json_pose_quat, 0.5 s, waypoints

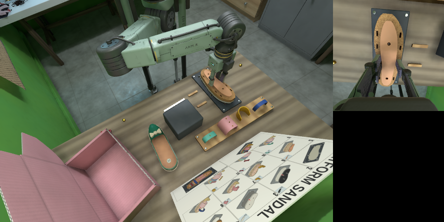R 543 160 867, -1 -1 -100, 33 -94 0, 37. Base. Camera 945 -100 1441, -48 2 -88, 24 96 -11
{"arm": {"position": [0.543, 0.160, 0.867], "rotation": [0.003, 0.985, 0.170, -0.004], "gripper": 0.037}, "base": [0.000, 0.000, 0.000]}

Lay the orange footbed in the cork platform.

{"arm": {"position": [0.543, 0.160, 0.863], "rotation": [0.003, 0.985, 0.170, -0.003], "gripper": 0.028}}
